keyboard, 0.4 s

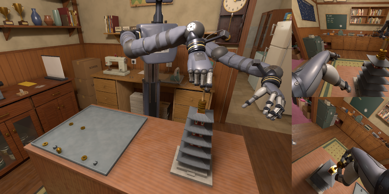R 207 201 480, 14 99 -2, -12 0 -99, 11, tips 17 29 107, 18 64 108, 6 45 62, -10 42 56, -22 42 51. L 420 287 490, -67 71 -21, -1 28 96, 96, tips 15 12 123, 21 -106 124, 4 -106 125, -13 -107 122, -28 -104 102. Base. Camera 580, -1 42 91, 100 1 0

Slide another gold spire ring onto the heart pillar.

R> d1 f35 s1 l1 x11
